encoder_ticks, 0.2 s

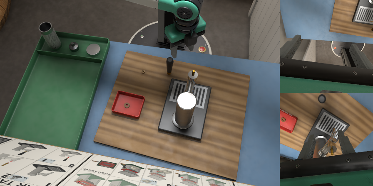R joints 84 -3 -94 85 -97 85 46, 504 157 1054, 1 0 -100, -68 74 -1, 50. L joints 135 -13 129 108 -130 -59 -68, 499 468 1219, 0 0 -100, 0 -100 0, 110. Torso joints 782. Camera 1019 225 1785, -41 -19 -89, -30 95 -6
2999,2018,977,3018,945,3021,2569,50,3585,1898,3514,3281,566,1380,1276,110,782

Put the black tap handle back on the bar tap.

3006,2051,959,3088,947,3010,2284,50,3584,1898,3514,3281,566,1380,1276,110,781
